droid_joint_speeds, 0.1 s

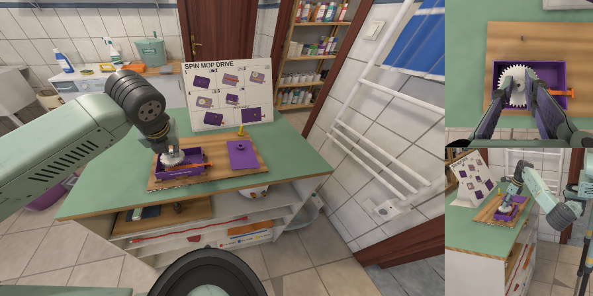R joints -85 104 56 132 78 89 -53, 612 70 97, 44 0 -90, -1 -100 -1, 20. Torso joints 579. Camera 237 -18 425, 72 -16 -68, -22 -98 0

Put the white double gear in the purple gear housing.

[0.00, -0.02, 0.06, 0.03, 0.05, -0.03, -0.02, 1.00, 0.000]
